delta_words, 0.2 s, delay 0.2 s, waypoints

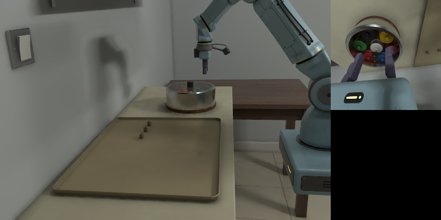R 152 283 1410, -1 100 -1, -18 -1 -98, 52. Base. Camera 457, -2 30 95, 100 5 0

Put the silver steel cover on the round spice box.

done
